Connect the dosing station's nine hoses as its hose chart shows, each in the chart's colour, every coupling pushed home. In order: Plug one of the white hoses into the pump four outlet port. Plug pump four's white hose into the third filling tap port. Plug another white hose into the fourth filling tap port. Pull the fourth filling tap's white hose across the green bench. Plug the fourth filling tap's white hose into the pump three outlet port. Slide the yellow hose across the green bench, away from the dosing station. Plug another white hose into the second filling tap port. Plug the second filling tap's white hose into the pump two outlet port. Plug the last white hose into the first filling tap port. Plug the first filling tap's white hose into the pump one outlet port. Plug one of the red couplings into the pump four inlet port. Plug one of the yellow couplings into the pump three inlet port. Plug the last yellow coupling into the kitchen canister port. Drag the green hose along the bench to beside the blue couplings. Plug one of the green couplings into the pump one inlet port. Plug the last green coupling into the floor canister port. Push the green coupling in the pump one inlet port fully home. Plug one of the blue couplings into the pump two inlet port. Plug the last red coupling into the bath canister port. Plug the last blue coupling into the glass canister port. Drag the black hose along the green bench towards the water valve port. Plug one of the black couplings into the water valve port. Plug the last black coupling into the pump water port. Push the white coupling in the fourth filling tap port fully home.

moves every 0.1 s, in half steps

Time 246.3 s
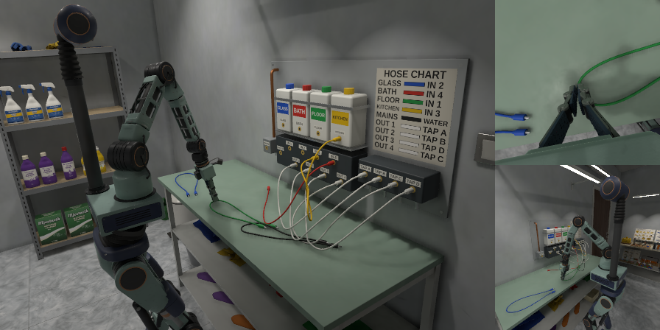C518 R453665632520597512551500414004e415516598

R480508547500508500500
R484508541500506500500
R488506533502504500500
R489504527502504500500
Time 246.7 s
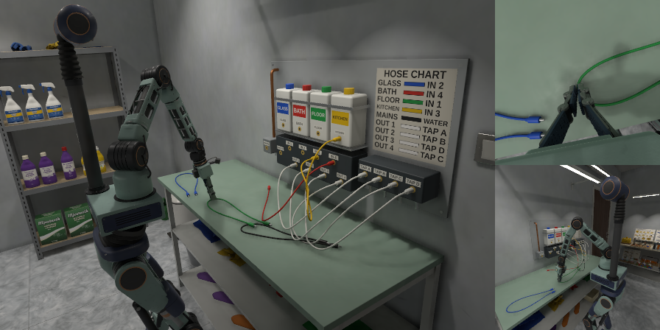C518 R449666641521597512547501412004e409519604

hold
R498500504
R500500500500500500500
hold
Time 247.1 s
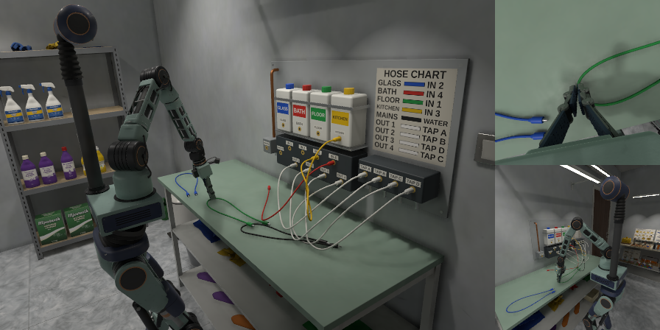C518 R449667642521597512547501412004e408520605

R498500502
R495498516
R490498535500502500500
R483498553
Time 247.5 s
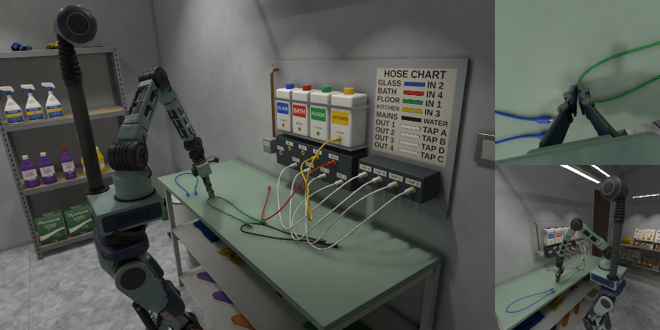C518 R447666647521597511546500411004e406521606

R479500563500504500500
R481502565
R483502559500504500500
R486504547500504500500
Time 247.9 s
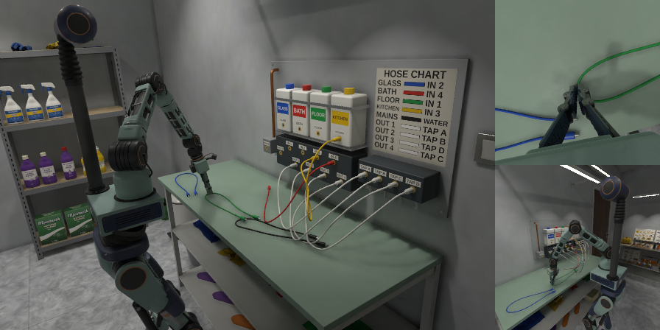C518 R444666659521597510544500410004e400526611

R490504537502504500500
R495502520
hold
R500500500
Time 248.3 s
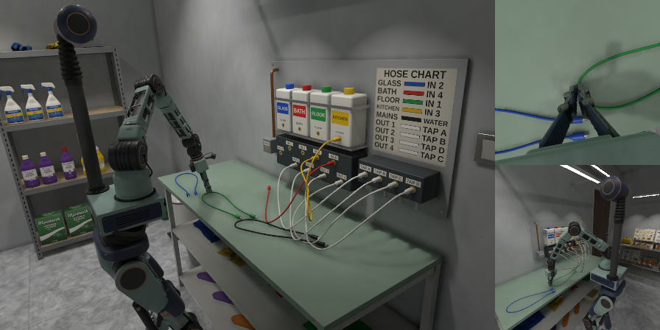C518 R442667664521597511542501409004e398529613

hold
R500500500498500500529
hold
hold
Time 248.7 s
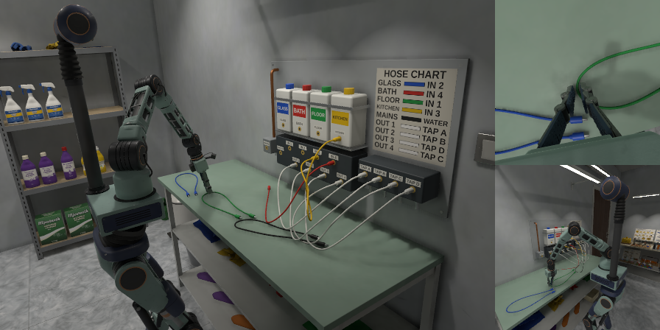C518 R442667664521597510542500409021e398529613

hold
hold
hold
R500496500500500500489
R506474494
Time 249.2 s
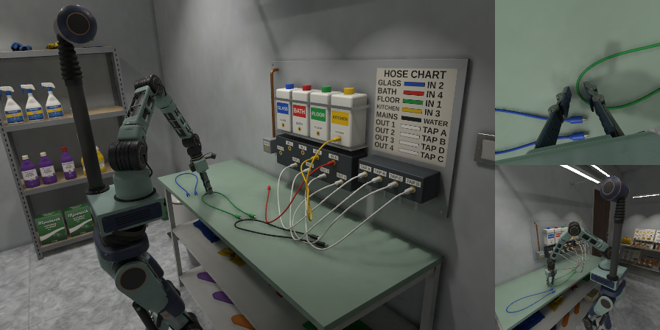C518 R443667664521597510542500409031e398529613

R511450483500502500500
R521442473502510498500
R526444465502518496500e494458466
R534446454502524494500
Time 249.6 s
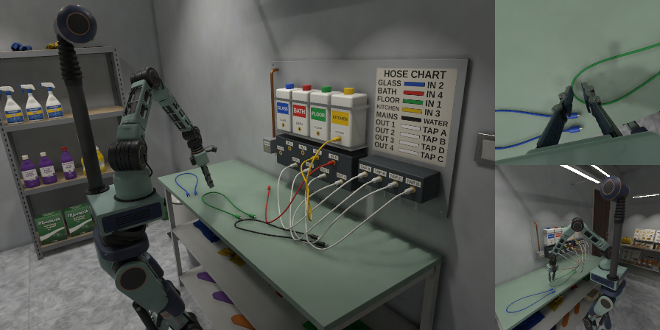C518 R446655659523597510536501407023e398520606

R543444444502532492500
R547448438500534492500
R551452433500534492500
R555458429500534492500
